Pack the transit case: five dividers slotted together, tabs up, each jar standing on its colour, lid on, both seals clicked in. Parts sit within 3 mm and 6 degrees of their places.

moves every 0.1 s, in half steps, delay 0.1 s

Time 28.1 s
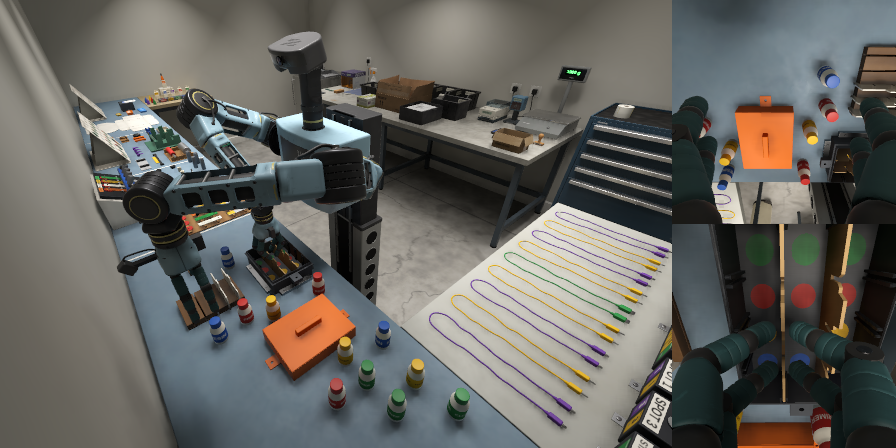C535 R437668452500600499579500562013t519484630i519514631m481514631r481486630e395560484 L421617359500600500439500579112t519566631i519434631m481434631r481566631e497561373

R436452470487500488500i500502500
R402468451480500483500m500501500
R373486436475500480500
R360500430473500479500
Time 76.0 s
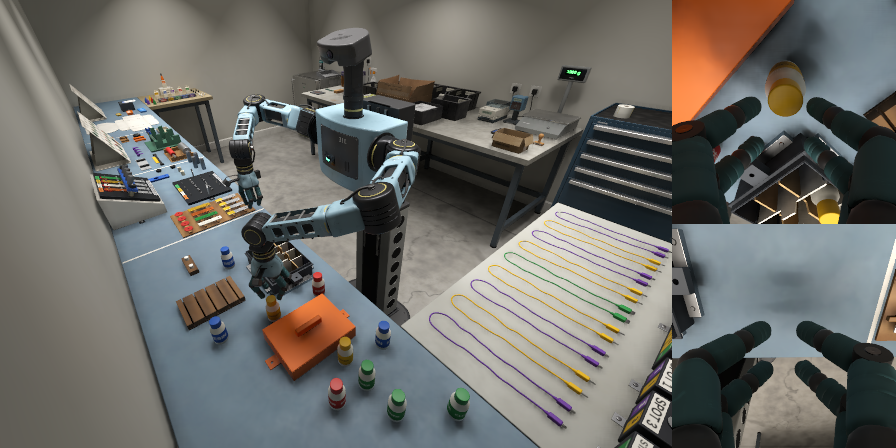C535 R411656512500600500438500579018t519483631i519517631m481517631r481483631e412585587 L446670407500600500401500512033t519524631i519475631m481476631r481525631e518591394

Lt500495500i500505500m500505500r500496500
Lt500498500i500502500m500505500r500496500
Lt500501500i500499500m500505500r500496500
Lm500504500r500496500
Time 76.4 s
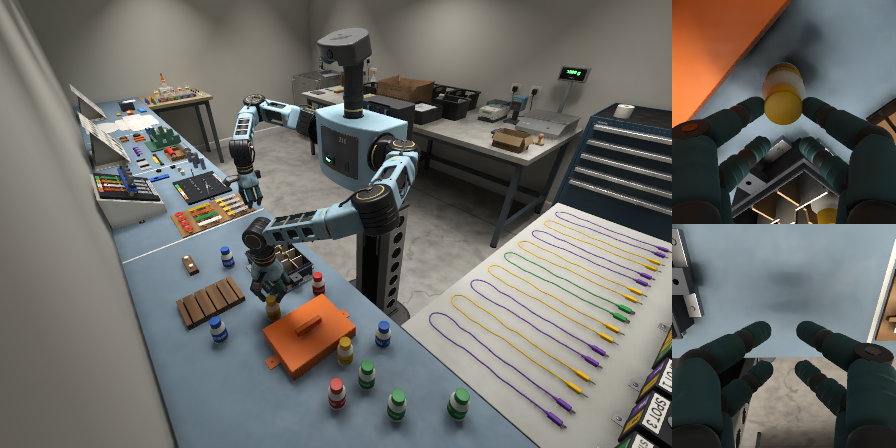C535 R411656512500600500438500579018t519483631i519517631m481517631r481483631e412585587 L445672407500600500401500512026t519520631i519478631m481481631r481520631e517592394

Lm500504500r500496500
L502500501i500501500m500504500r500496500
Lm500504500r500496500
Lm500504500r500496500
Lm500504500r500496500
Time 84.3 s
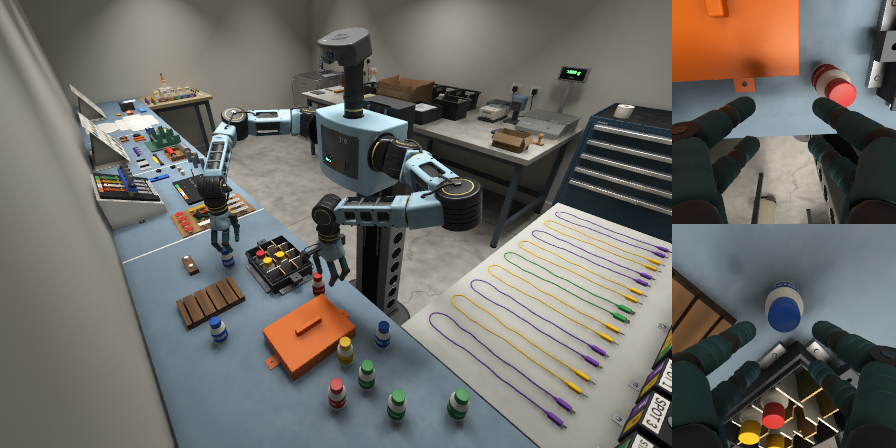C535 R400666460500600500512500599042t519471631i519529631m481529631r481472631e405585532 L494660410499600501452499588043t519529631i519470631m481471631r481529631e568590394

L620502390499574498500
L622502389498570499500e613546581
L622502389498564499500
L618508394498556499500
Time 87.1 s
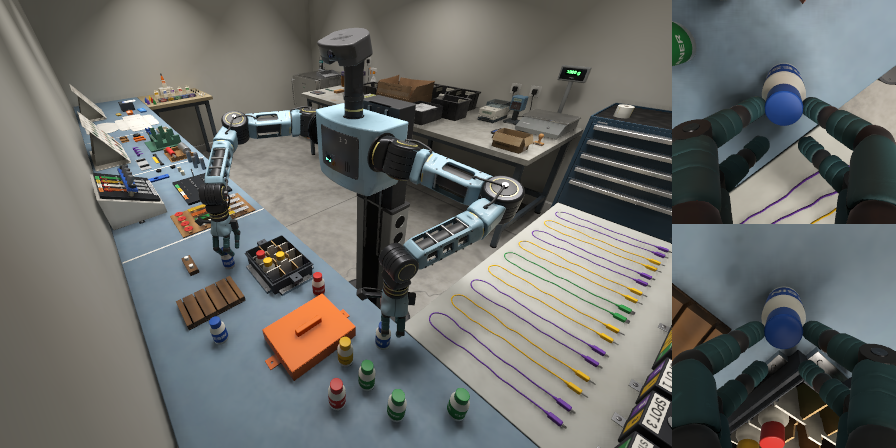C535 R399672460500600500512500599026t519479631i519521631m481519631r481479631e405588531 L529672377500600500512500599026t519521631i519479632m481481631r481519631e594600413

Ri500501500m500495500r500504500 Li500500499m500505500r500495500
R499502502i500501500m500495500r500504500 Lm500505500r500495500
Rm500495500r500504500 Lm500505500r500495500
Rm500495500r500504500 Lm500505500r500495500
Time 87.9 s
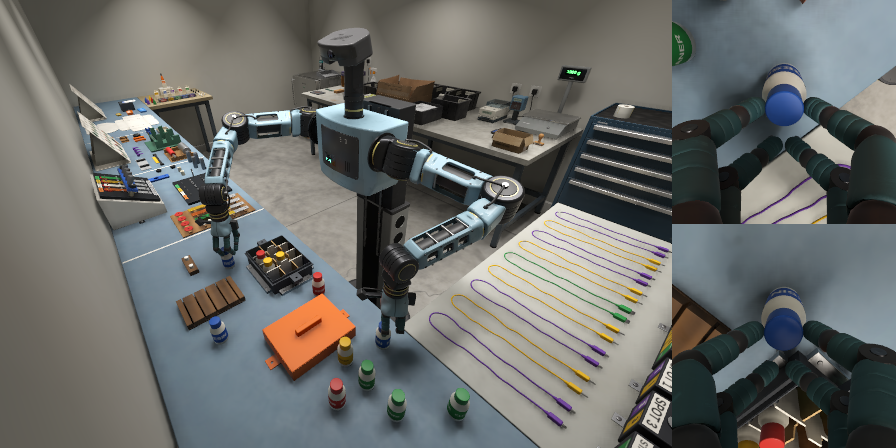C535 R399672460500600500512500599028t519477631i519522631m481507631r481489631e405588531 L529672377500600500512500599027t519522631i519479631m481493631r481508631e594600413

Rr500504500 Lt500495499i500507498m500506497r500494497
Rr500504500 Lt500491497i500513496m500512494r500489494
Rr500504500 Lt500489496i500517494m500515492r500485492
Rr500505500
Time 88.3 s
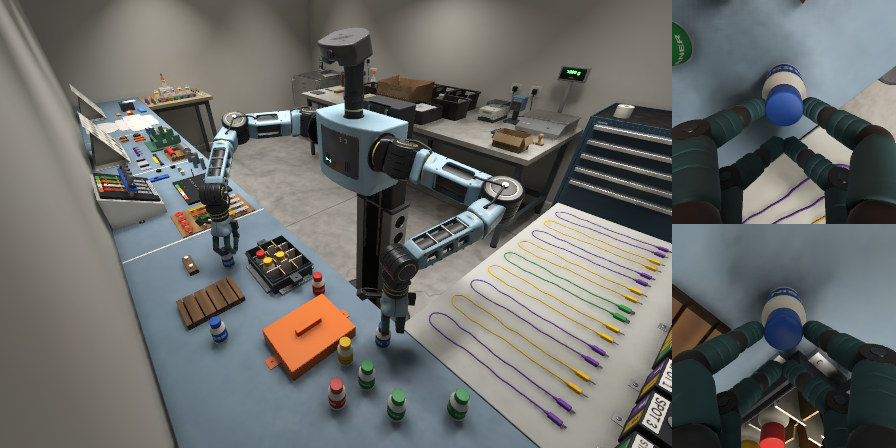C535 R399672460500600500512500599028t519477631i519522631m481505631r481491631e405588531 L529672377500600500512500599024t519520631i519480631m481494630r481506630e594600413

Rt500504499i500493498m500493497r500506497 Lt500490497i500517494
Rt500504501i500495500m500498500r500504500 Lm500514493
Rt500499500i500499500m500498499r500502499 L501488502
Rt500503499i500494498m500492496r500508497 L501470502
Rt500507497i500487495m500486493r500514493 L499438504
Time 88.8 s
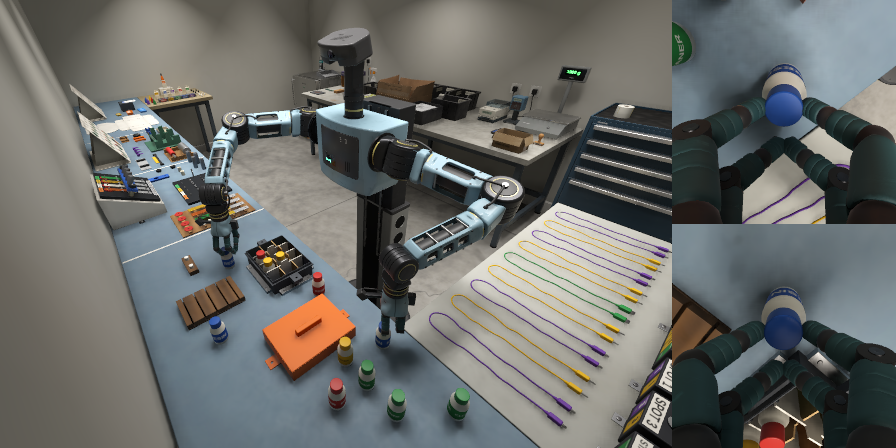C535 R399672460500600500512500599026t519478631i519521631m481506632r481493632e405588531 L529671377500600500512500599023t519519630i519480631m481495630r481506630e594600413

Rt500510497i500484494m500482491r500518491 L496404505
Rm500483491r500517491 L486384512e495502496
Rt500510497i500485495m500483491r500517491 L469386526e484496483
L442406545e469490465
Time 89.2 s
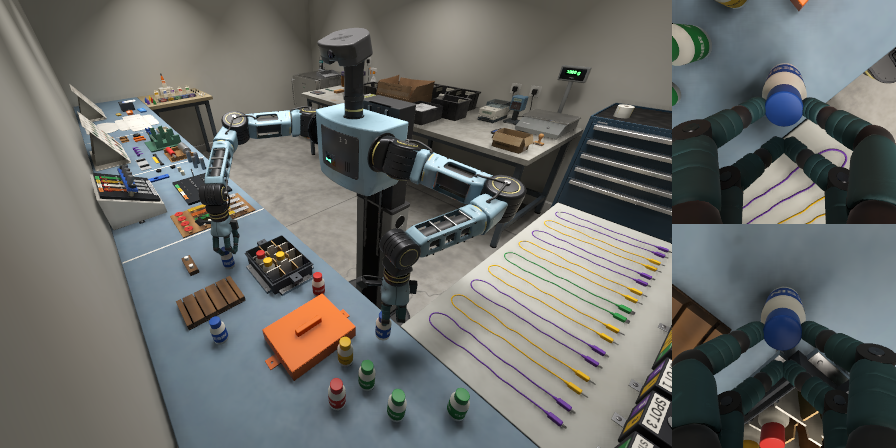C535 R399672460500600500512500599023t519479630i519519630m481504631r481494631e405588531 L528657377500600499512501599023t519519630i519480631m481495630r481506630e595600414

L411436565
L387464582
L373482593
L367494599
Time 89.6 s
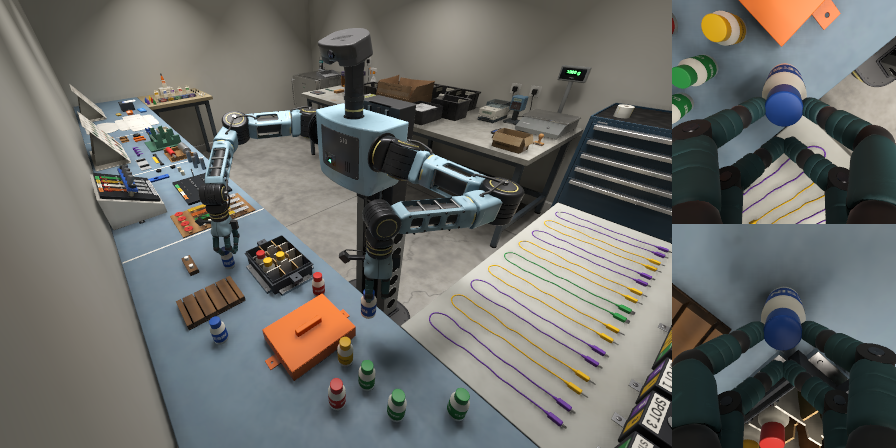C535 R399672460500600500512500599023t519480630i519519631m481504631r481494631e405588531 L516647385500600499512501599023t519519630i519480631m481495630r481506630e589597407

L364498601502500501500
L362500602e351438433
L362498602
L362498602
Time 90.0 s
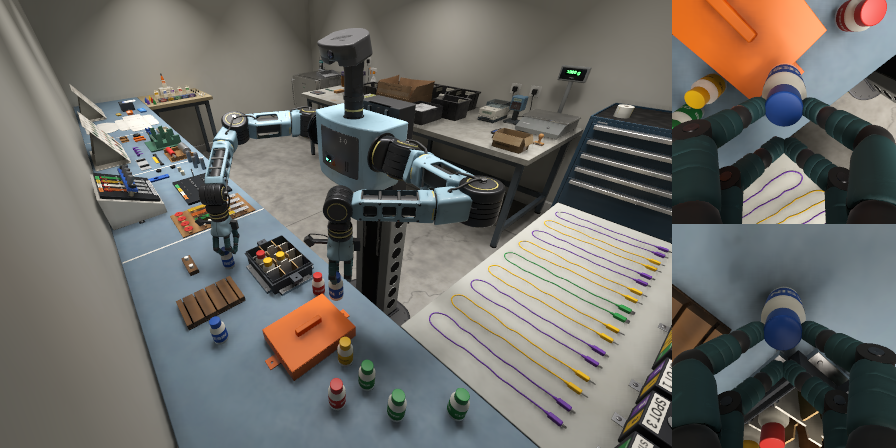C535 R399672460500600500512500599023t519480630i519519631m481504631r481494631e405588531 L491647402501600500512500599023t519519630i519480631m481495630r481506630e563586393

L362498602
L362500602
L359500603
L368502597e338482530
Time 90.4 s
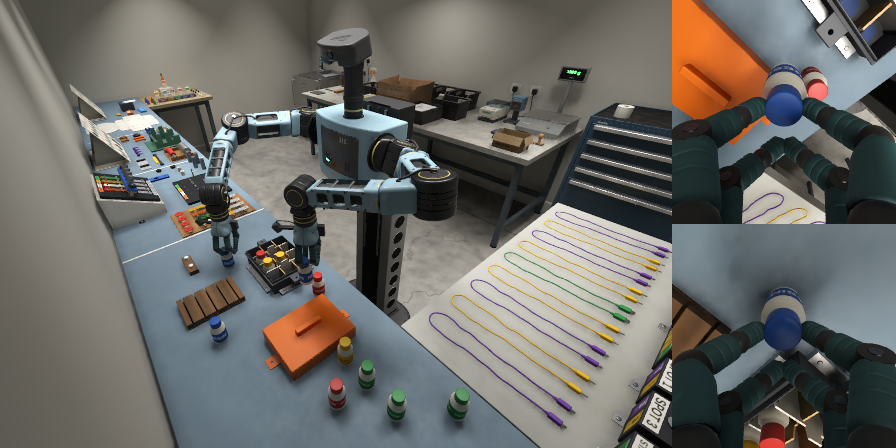C535 R399672460500600500512500599023t519480630i519519631m481504631r481494631e405588531 L472646416501600500512500599023t519519630i519480631m481495630r481506630e543580390

L381502589
L407510572
L437518550
L466522527
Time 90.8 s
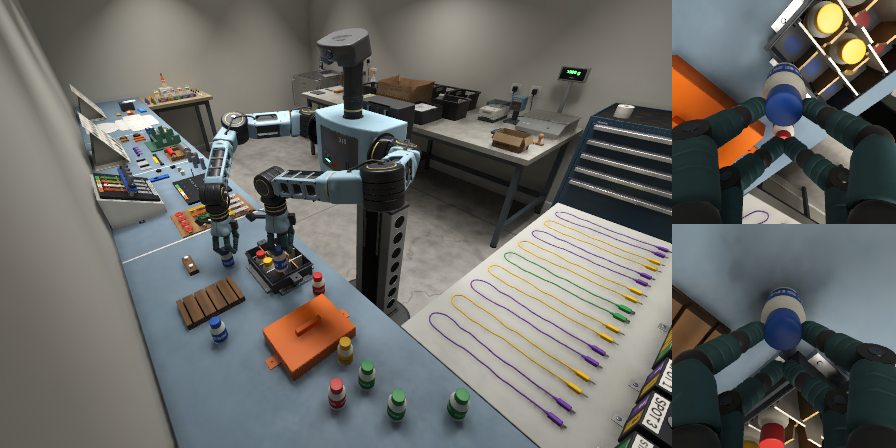C535 R399672460500600500512500599023t519480630i519519631m481504631r481494631e405588532 L451647431501600500512500599023t519519630i519480631m481495630r481506630e515578396

L486516510
L497508503
hold
hold
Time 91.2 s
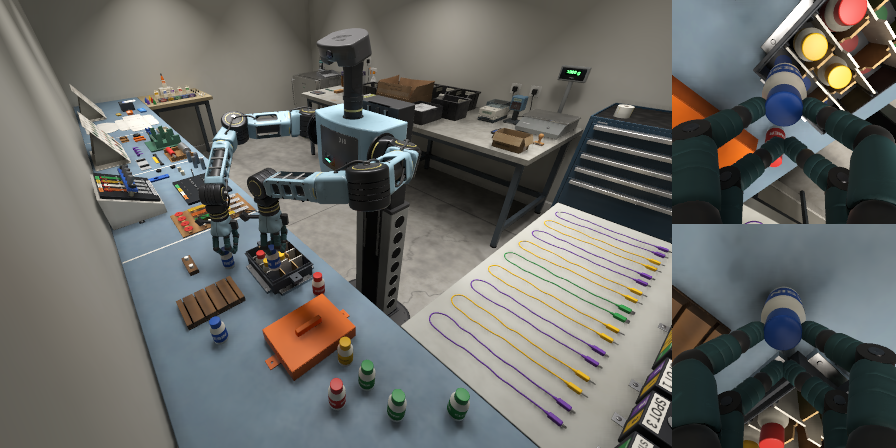C535 R399672460500600500512500599023t519480630i519519631m481504631r481494631e405588532 L448650433500600500512500599023t519519630i519480631m481495630r481506630e513579397

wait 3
L504500501
hold
hold
L502498501
hold
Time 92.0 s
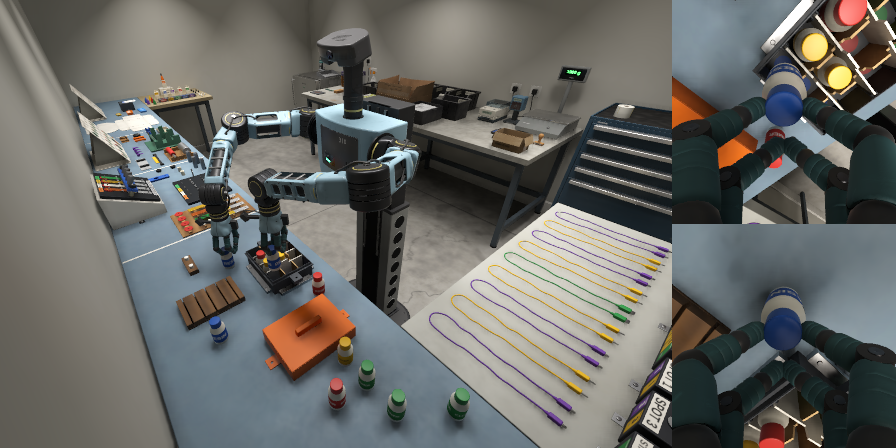C535 R399672460500600500512500599023t519480630i519519631m481504631r481494631e405588532 L448650433500600500512500599023t519519630i519480631m481495630r481506630e514580397

hold
L501508498
L497518497
L499536498
L498548499
L502558501
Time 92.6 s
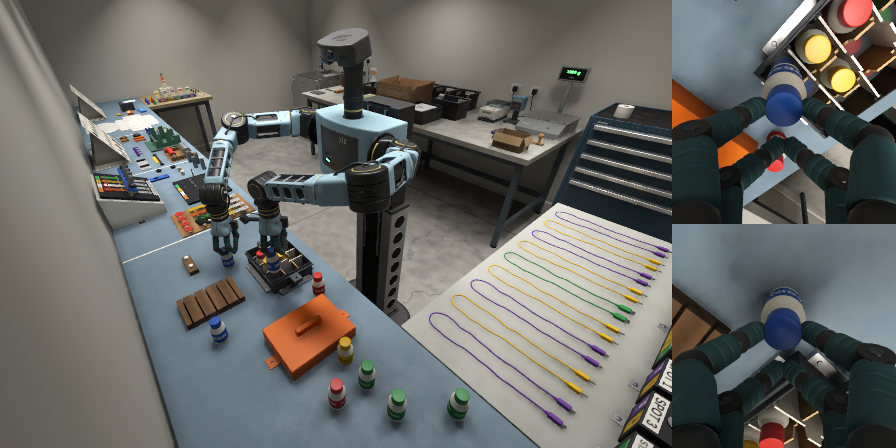C535 R399672460500600500512500599023t519480630i519519631m481504631r481494631e405588532 L447653432500600500512500599023t519519630i519480631m481495630r481506630e513581397

L502560501
L504562501
L502560501
L502552501
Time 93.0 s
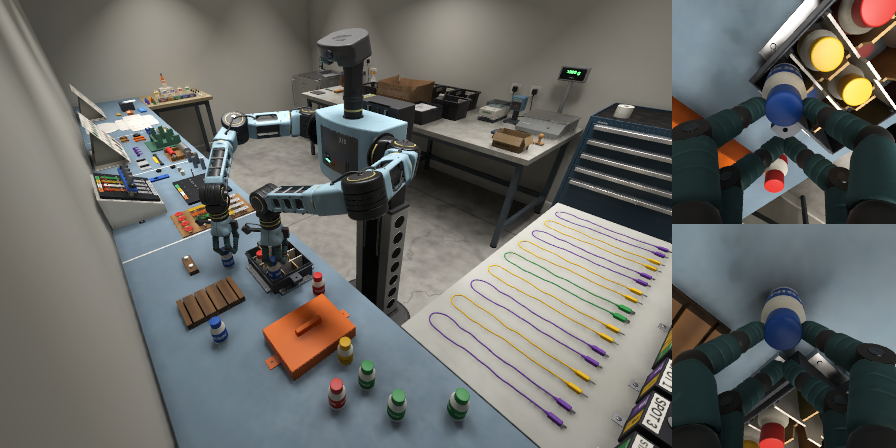C535 R399672460500600500512500599023t519480630i519519631m481504631r481494631e405588532 L447664432501600500512500599023t519519630i519480631m481495630r481506630e511586397

L501540502
L501526502
L501516502
L502508501
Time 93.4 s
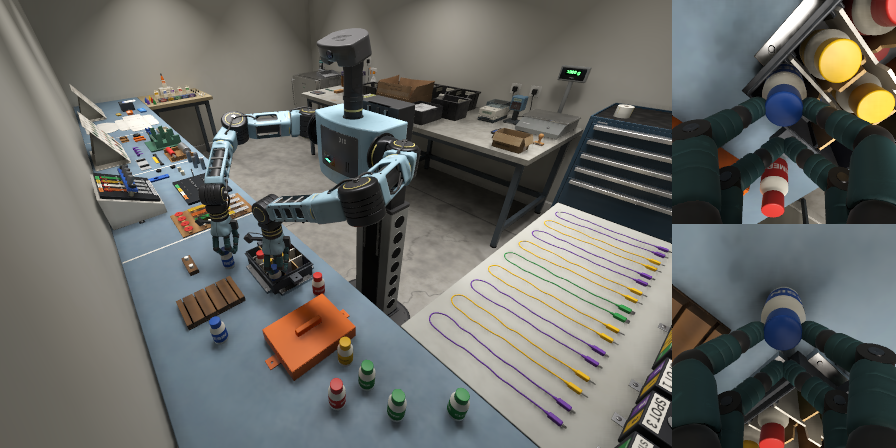C535 R399672460500600500512500599023t519480630i519519631m481504631r481494631e405588532 L447670432500600500512500599023t519519630i519480631m481495630r481506630e510589397

hold
hold
hold
L502496501
L504492501
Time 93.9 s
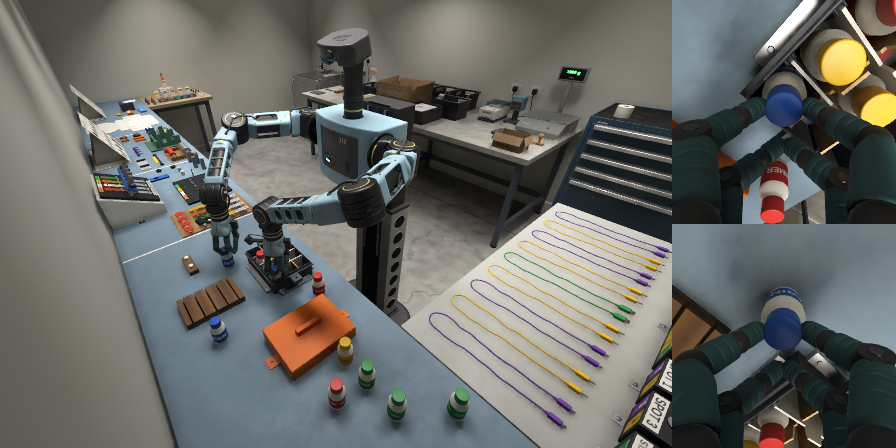C535 R399672460500600500512500599023t519480630i519519631m481504631r481494631e405588532 L447671432500600500512500599023t519519630i519480631m481495630r481506630e510589397

L503492503
L505494506
hold
L503500503
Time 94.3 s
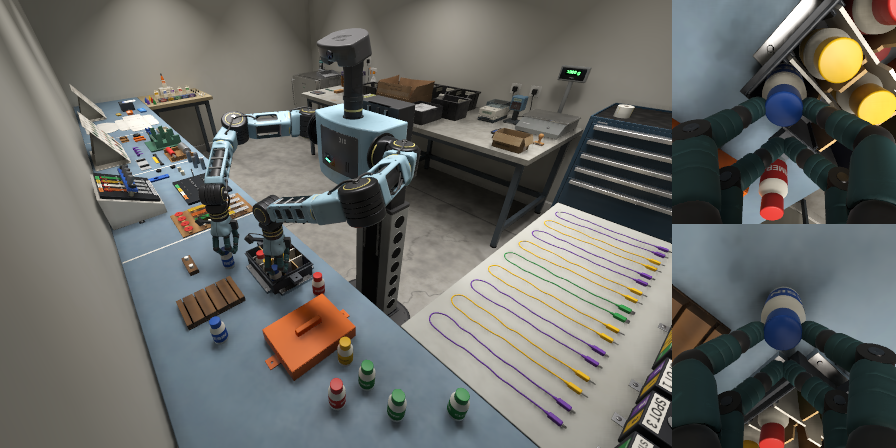C535 R399672460500600500512500599023t519480630i519519631m481504631r481494631e405588532 L447670433500600500512500599023t519519630i519480631m481495630r481506630e510589397

L502502501
L502504501
L502504501
hold
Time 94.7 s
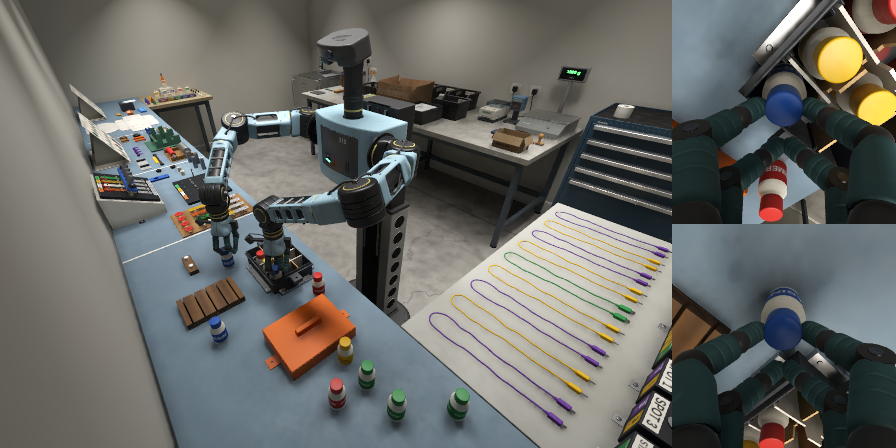C535 R399672460500600500512500599023t519480630i519519631m481504631r481494631e405588532 L447671433500600500512500599023t519519630i519480631m481495630r481506630e510589397

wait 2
Lt500495499i500509498m500507497r500493497
R502496501 L502498501t500500499i500501500m500499500r500499500e498496501
R502480501 Lt500502500i500498500m500498500r500502500e498496501
R502458501 L501496502t500504500i500496500m500496500r500504500
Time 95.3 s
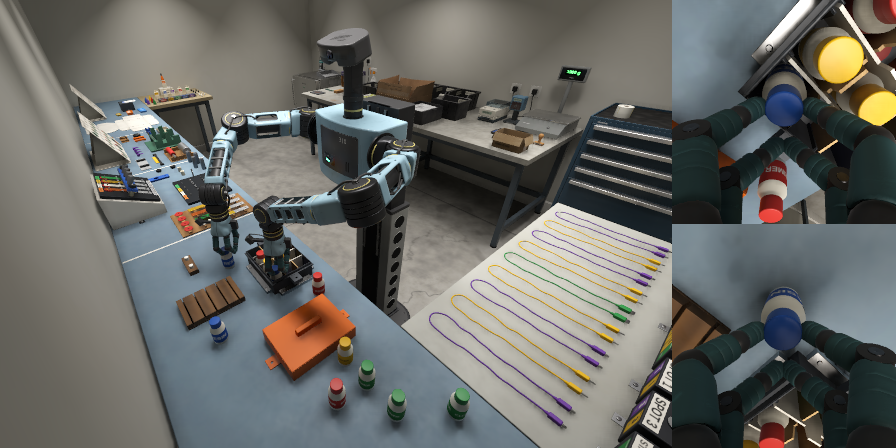C535 R399672460500600500512500599023t519480630i519519631m481504631r481494631e405588532 L447671433500600500512500599025t519521630i519479631m481493631r481506630e510589397

R504424501 L501492502t500510500i500489500m500485500r500516500
R506398500 L501484502t500512500i500489500m500480500r500520500
R520388496 L504466499t500507500i500495500m500483500r500517500
R538396491 L508450494500496500500t500499500r500510500
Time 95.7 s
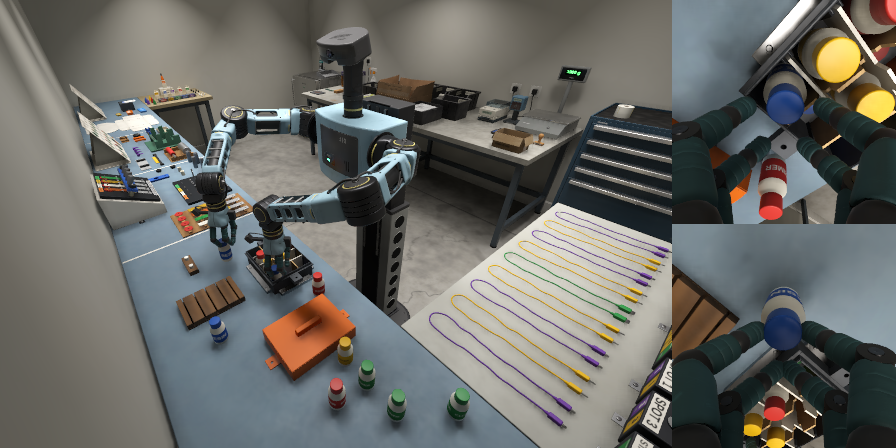C535 R399661460500600499513501599023t519480630i519519631m481504631r481494631e404583533 L447670433500600500512500599046t519531631i519470631m481478631r481522631e510588397

R569418479 L524446476500486500500i500502500
R595442469 L542454452500472500500i500501500m500498500
R621468460 L565470424500454500500
R638484453 L582484404500436500500e604490467
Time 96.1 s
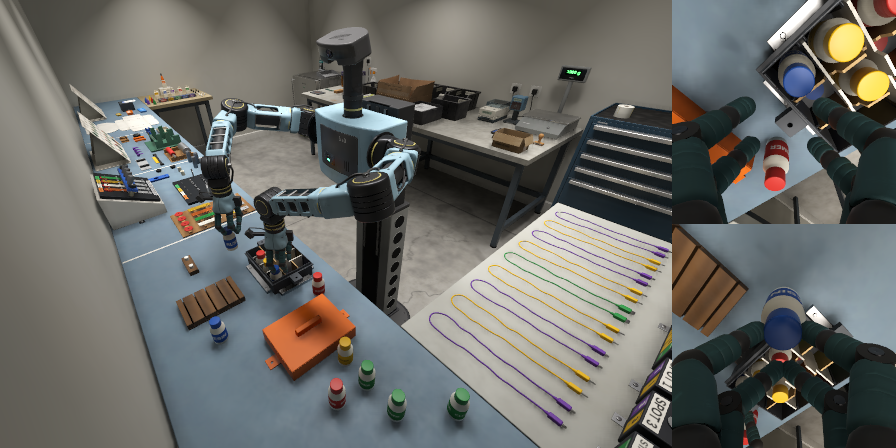C535 R412647456500600499512501599023t519480630i519519631m481504631r481494631e407576531 L452661427500600500500500600043t519529631i519471631m481472631r481528631e519584394

R649494452e536484423 L592494392500422500500e618496471
R651498450 L594498391500412500500e624500478
R651498452 L594498393501408498500
R646500455 L593498395501404498500
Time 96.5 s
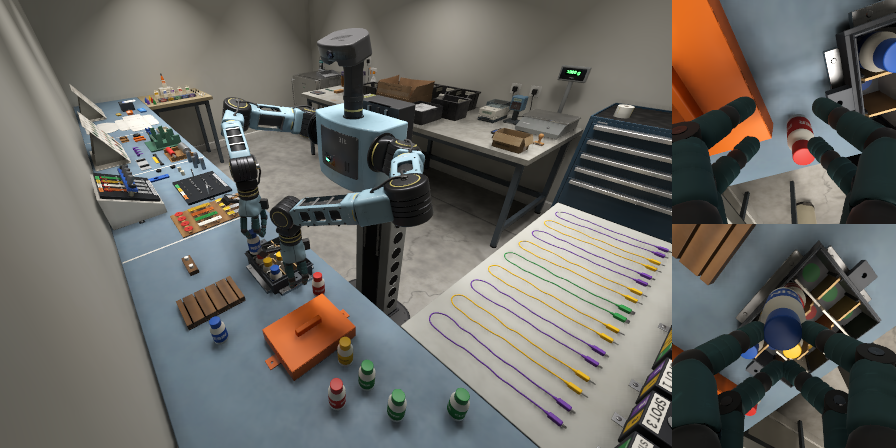C535 R433647448500600500512500599023t519480630i519519631m481504631r481494631e411574522 L465661411499600501462499592043t519529631i519471631m481471631r481528631e534584390

R632502459 L592500392499404498500
R611506467 L592500392499404498500
R578514478500500500500 L592500390499408498500
R545522489 L594500391499412498500
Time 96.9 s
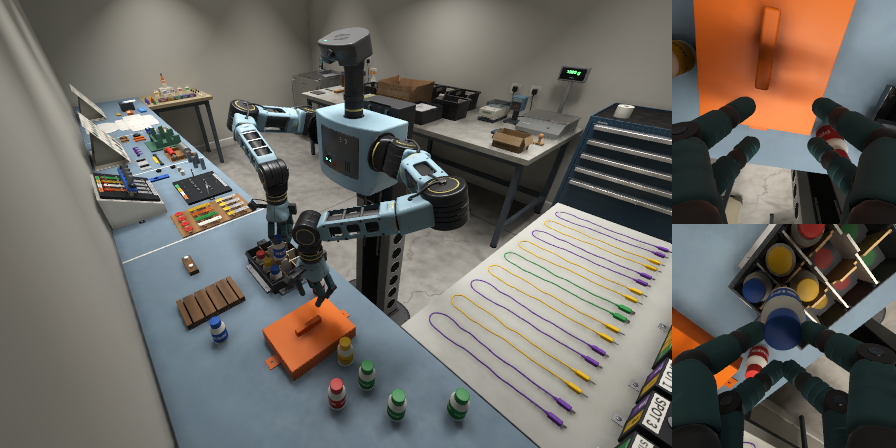C535 R455648441500600500512500599023t519480630i519519631m481504631r481494631e421573507 L482661391499600501417499555043t519529631i519471631m481471631r481528631e557587391

R520518496 L592506390499420498500
L588512397498432499500
L571524417498452499500
R501500504 L551532443496472499500
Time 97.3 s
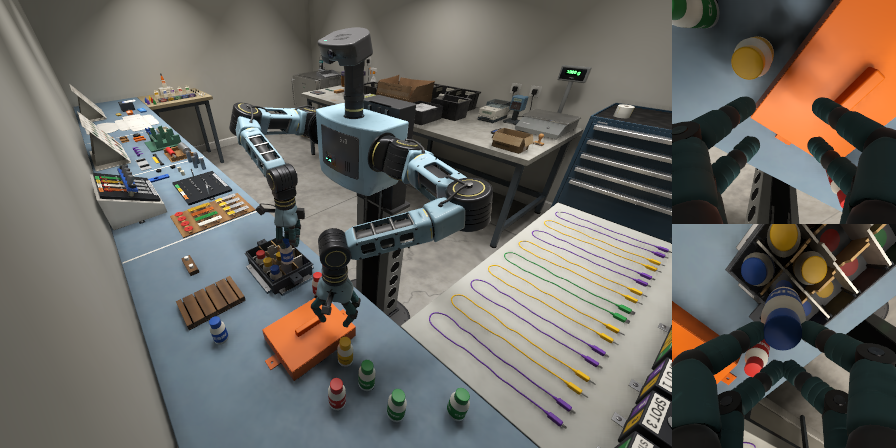C535 R458650440499600500513500599023t519480630i519519631m481504631r481494631e422574505 L494662376499600501402499521043t519529631i519471631m481471631r481528631e567590393

L528526471
L512516489
L502504499
hold
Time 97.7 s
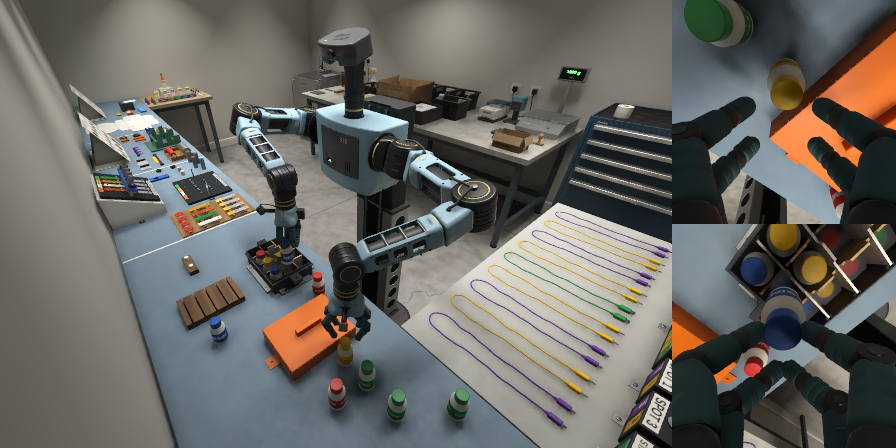C535 R458650440500600500513500599023t519480630i519519631m481504631r481494631e422574505 L499666371499600500401499513043t519529631i519471631m481471631r481528631e570591395

L499498502500500500500
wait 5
L501496504
hold
L499496504
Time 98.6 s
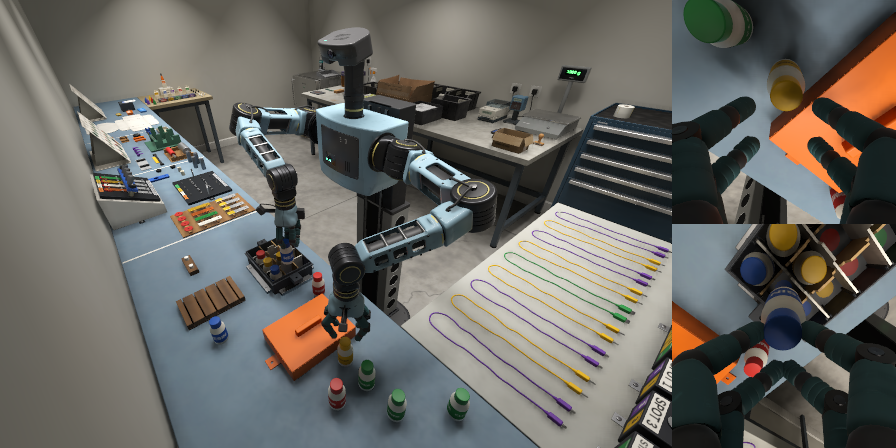C535 R458650440500600500512500599023t519480630i519519631m481504631r481494631e422574505 L499666371499600500401499513043t519529631i519471631m481471631r481528631e570591395

L499498504
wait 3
R499508502 L499514502t500496500i500505500m500505500r500496500
R497518503 L499530502501498498500
R497536503 L499536502t500496500i500505500m500505500r500496500
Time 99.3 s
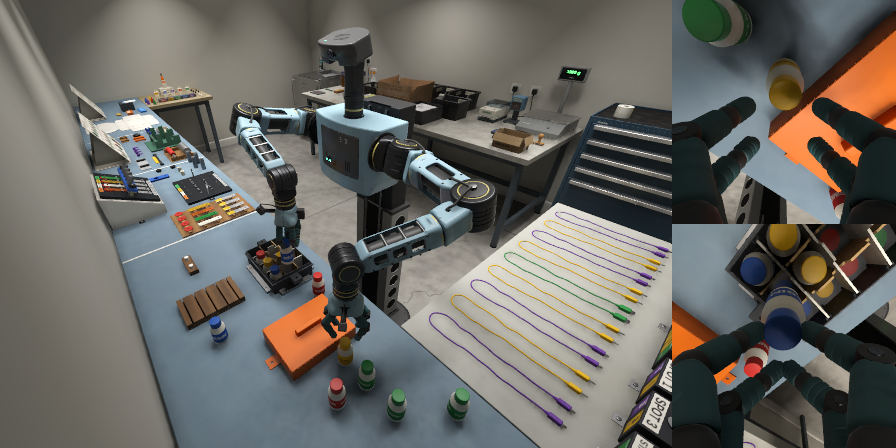C535 R458651440500600500513500599023t519480630i519519631m481504631r481494631e422575505 L499667371499600500401499513038t519527631i519473631m481473631r481527631e569591394

R498550501 L499530502t500496500i500505500m500505500r500496500
R499560502 L499518502t500496500i500505500m500505500r500496500
R501562504 Lt500496500i500505500m500504500r500496500
R501562504 L501504502t500496500i500505500m500504500r500496500
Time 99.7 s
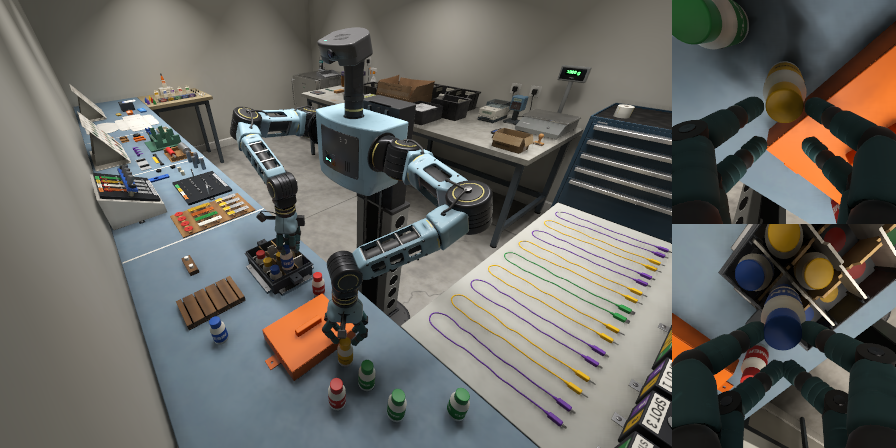C535 R457659440500600500512500599023t519480630i519519631m481504631r481494631e422579503 L499672370500600500401500512028t519522631i519478631m481479631r481522631e567592394

R501562504 Lt500501500i500501500m500504500r500496500
R501554502 Li500500499m500504500r500496500
R501542502 Lt500501500m500504500r500496500
R499526502 Lm500504500r500496500
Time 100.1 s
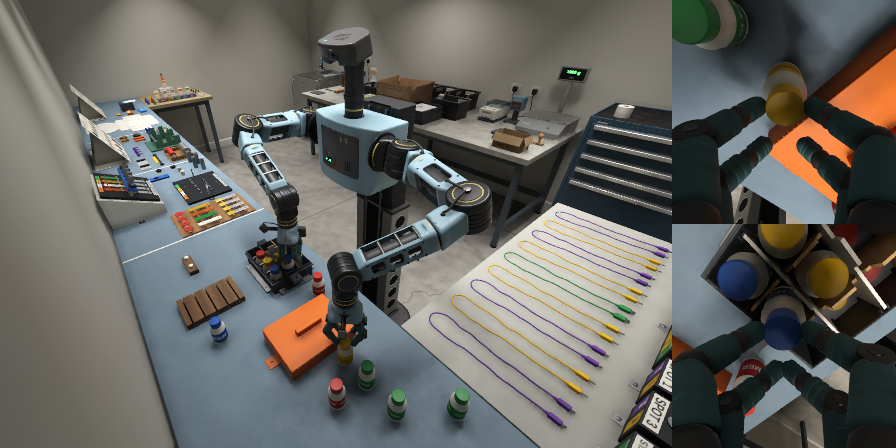C535 R457669440500600500512500599023t519480630i519519631m481504631r481494631e423584502 L499672370500600500401500512027t519523631i519479631m481484631r481518631e567592394

R499516504 Li500499500m500504500r500496500
Lm500504500r500496500
Lm500504500r500496500
R501500502 Lm500504500r500496500
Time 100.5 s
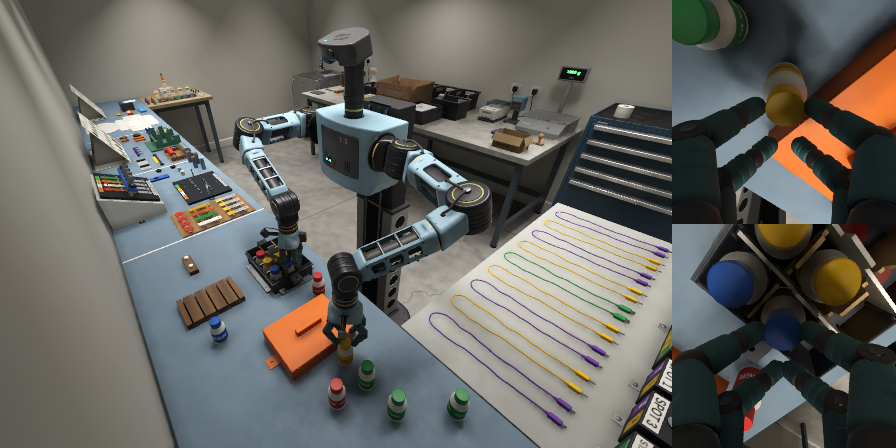C535 R457671440500600500512500599023t519480630i519519631m481504631r481494631e423585502 L499672371500600500401500512028t519523631i519478631m481488631r481513631e567592394

Lm500504500r500496500
Lm500504500r500496500
Lm500504500r500496500
Rt500505499i500492498m500491496r500509496 Lm500504500r500496500
